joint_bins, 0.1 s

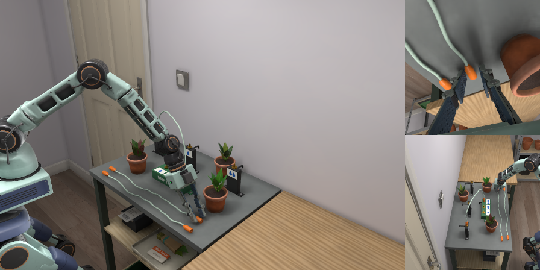R joints 33 52 -8 92 -44 21 -85, 473 -468 28, 7 -48 -87, 100 -1 9, 30. Torso joints 341. Camera -211 -1222 827, 62 66 -42, 73 -68 0

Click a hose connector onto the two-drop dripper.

129 129 129 127 128 128 127 55 128
